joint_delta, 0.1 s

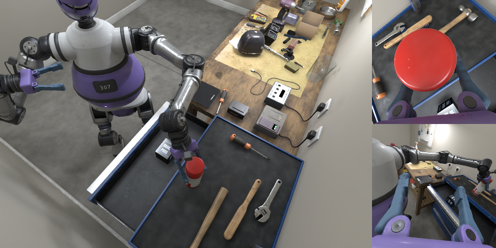R joints 44 34 -10 128 -59 70 -20, 327 -96 1246, -15 99 -7, 99 15 -1, 100. L joints 97 33 -85 63 58 -73 -126, 749 337 1112, 63 25 -74, 37 -93 0, 66. Torso joints 240. Camera 967 232 1816, -51 15 -85, 21 98 4

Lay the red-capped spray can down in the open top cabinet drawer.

R499500501501500500500500 L503500502501500496500494
